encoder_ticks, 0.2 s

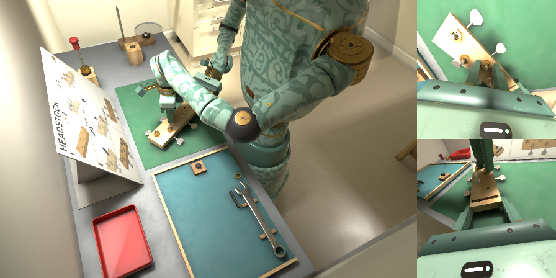R joints -5 36 -47 133 -16 -44 -124, 354 -64 25, 80 50 -34, 53 -85 0, 63. L joints 77 8 -79 84 110 -118 -90, 464 -11 58, 0 0 -100, -39 -92 0, 28. Torso joints 349. Base. Camera 642 603 751, -29 -54 -79, -90 42 5
1991,2458,1510,3565,1867,1553,634,63,2919,2139,1149,3008,3294,705,1027,28,349,0,0,2048

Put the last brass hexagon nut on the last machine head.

1990,2456,1510,3563,1866,1552,634,53,2961,2170,1141,3057,3352,691,1110,28,349,0,0,2048
